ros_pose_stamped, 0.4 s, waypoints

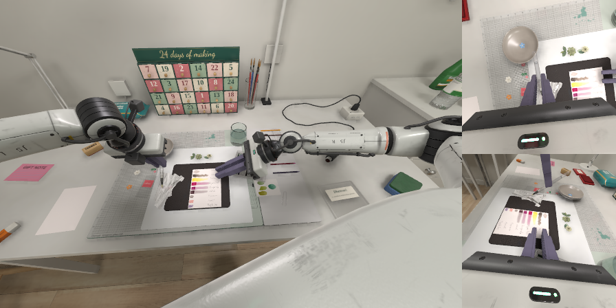R 447 -112 26, 30 77 -56, 93 -36 0, 14. L 530 70 69, 32 -11 -94, -33 -95 0, 12. Base. Head -22 49. Camera 142 -29 482, 61 -25 -75, -38 -92 0
right_pose: {position: {x: 0.4467, y: -0.1116, z: 0.0265}, orientation: {x: -0.728, y: -0.501, z: -0.386, w: 0.264}}
right_gripper: {position: 0.0142}
left_pose: {position: {x: 0.5297, y: 0.0701, z: 0.0693}, orientation: {x: 0.971, y: -0.163, z: 0.172, w: 0.027}}
left_gripper: {position: 0.0116}
base: {forward: 0.0000, left: 0.0000, turn_left: 0.000}
head: {pan: -0.391, tilt: 0.851}

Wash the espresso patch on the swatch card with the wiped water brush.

right_pose: {position: {x: 0.4458, y: -0.1121, z: 0.0240}, orientation: {x: -0.731, y: -0.503, z: -0.379, w: 0.261}}
left_pose: {position: {x: 0.5251, y: 0.0573, z: 0.0693}, orientation: {x: 0.972, y: -0.161, z: 0.168, w: 0.029}}
left_gripper: {position: 0.0090}
base: {forward: -0.0005, left: 0.0001, turn_left: 0.000}
head: {pan: -0.388, tilt: 0.844}
